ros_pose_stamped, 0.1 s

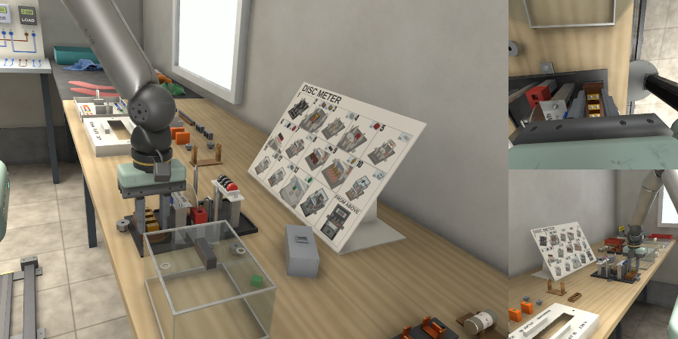R 387 -239 40, 0 0 -100, -100 0 0, 30. Base. Camera 229 -834 414, 49 79 -38, 87 -49 10
pose: {position: {x: 0.3868, y: -0.2394, z: 0.0397}, orientation: {x: -0.708, y: 0.706, z: 0.000, w: 0.000}}
gripper: {position: 0.0299}
base: {forward: 0.0000, left: 0.0000, turn_left: 0.000}

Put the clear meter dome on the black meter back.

pose: {position: {x: 0.3868, y: -0.2394, z: 0.0467}, orientation: {x: -0.708, y: 0.706, z: 0.000, w: 0.000}}
gripper: {position: 0.0349}
base: {forward: 0.0000, left: -0.0001, turn_left: 0.000}
